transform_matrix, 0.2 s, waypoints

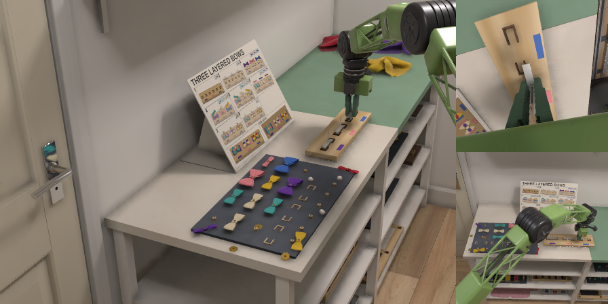R 1006 -400 48, 0 1 -100, -90 -44 0, 11. Base. Camera -325 1056 910, 72 -52 -45, -60 -80 -3
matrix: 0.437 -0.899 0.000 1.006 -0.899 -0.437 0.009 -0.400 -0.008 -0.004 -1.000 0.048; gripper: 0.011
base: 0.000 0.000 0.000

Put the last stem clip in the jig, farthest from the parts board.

matrix: 0.436 -0.900 0.005 1.030 -0.900 -0.436 0.006 -0.427 -0.003 -0.007 -1.000 0.044; gripper: 0.000
